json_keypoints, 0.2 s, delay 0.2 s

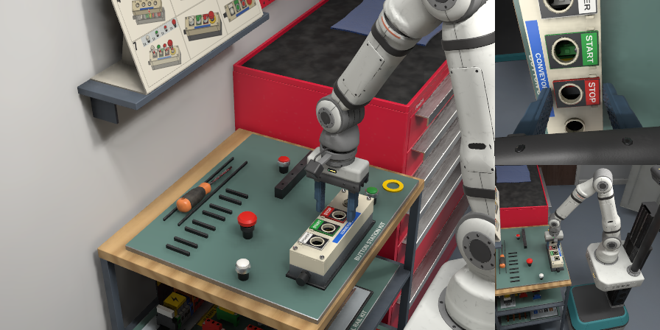R 400 -110 890, 1 0 -100, 100 0 1, 56. Base. Camera -116 1024 1799, 45 -71 -54, -85 -52 -3
{"arm": {"points": [399.0, -110.4, 1009.7, 361.6, -110.5, 889.5, 437.7, -110.4, 889.9]}, "base": [0.0, 0.0, 0.000]}

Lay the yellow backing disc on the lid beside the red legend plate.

{"arm": {"points": [391.3, -163.6, 1026.9, 352.8, -164.3, 906.5, 431.9, -164.1, 907.2]}}
